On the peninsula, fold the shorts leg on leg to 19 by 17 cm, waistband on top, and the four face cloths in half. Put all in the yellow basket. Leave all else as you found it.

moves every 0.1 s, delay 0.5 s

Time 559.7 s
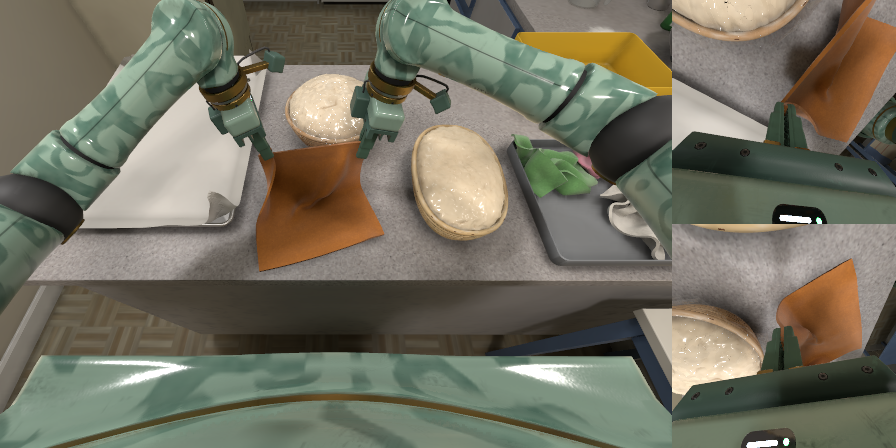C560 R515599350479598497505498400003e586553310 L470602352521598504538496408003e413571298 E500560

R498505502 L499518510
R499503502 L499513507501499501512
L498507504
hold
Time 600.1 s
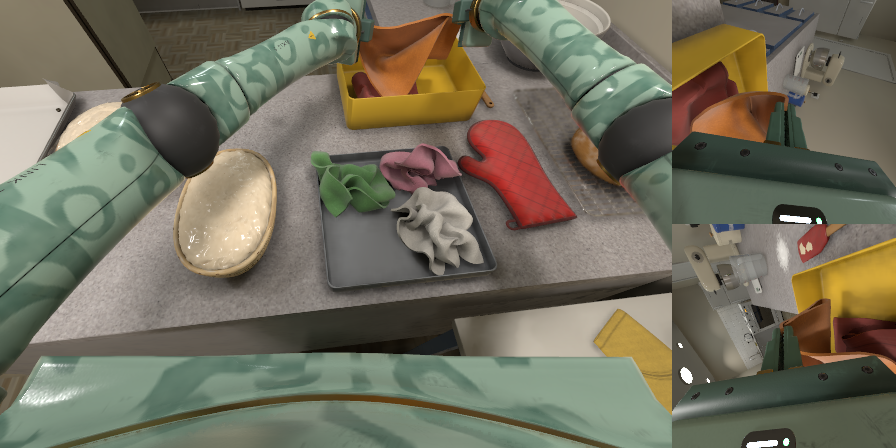C560 R569576428498547588501588453003e588553309 L515576420527535590510406533003e460552311 E500560

hold
hold
hold
R500497498 L500497499
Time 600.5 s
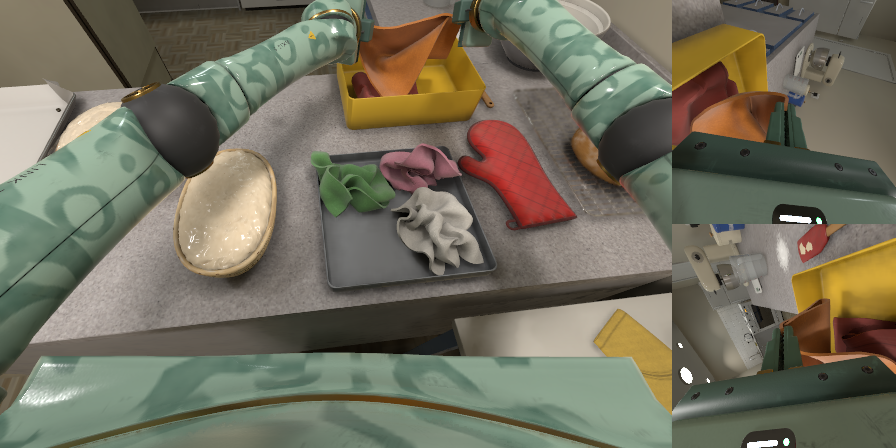C560 R569576428498547588501588453003e588553309 L515576420527535590510406533003e460552311 E500560

R499486495499500500500 L499486494499500500500
R498474490 L498473489497500501500
R496462486498500500500 L497462485496500501500
R497458484498500500500 L498457484496500501500
R496456482497500500500 L498456483495500501500
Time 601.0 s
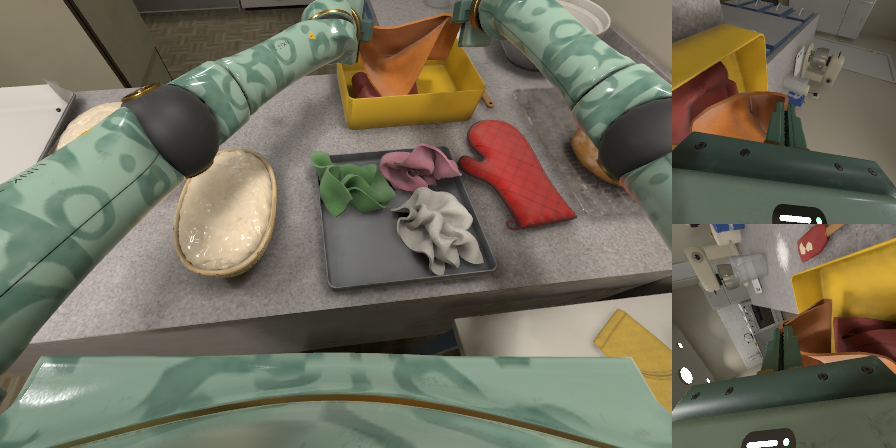C560 R569576428498547588501588453003e588553309 L515576420527535590510406533003e460552311 E500560

R497458481497500500500 L498458481495500502500
R496464480498500500500 L497464480495500502500e487482503
R495472479497500500500 L496471479495500501500
R493480477495500500500 L494480477494499502500
